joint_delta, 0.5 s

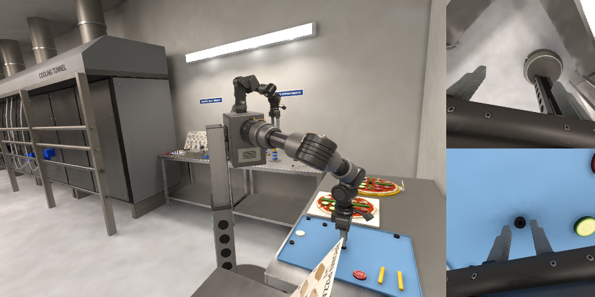R joints 84 79 -117 111 -59 -12 -21, 338 -519 39, 0 0 -100, -64 -77 0, 33. L joints -11 136 21 124 -64 39 147, 378 415 411, 0 0 -100, 0 -100 0, 110. Torso joints 844. Base. Camera -178 -1303 624, 8 98 -20, 99 -10 -8

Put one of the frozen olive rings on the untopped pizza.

R467483492477540492489500 B500500500
